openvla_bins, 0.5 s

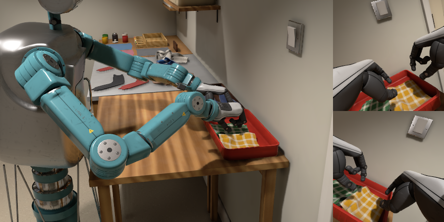R 218 50 1196, 30 63 72, 92 -39 -4, 10, tips 15 29 125, 15 64 125, 7 44 74. L 205 14 1284, 39 92 -3, -92 39 4, 11, tips 15 -29 124, 15 -65 125, 6 -44 74. Base. Camera 603, -3 -93 -37

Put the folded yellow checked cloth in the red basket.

123 104 113 128 128 128 26 128 128 128 128 128 128 128 128 128 121 101 121 128 128 128 29 128 128 128 128 128 128 128 128 128 128 128 128
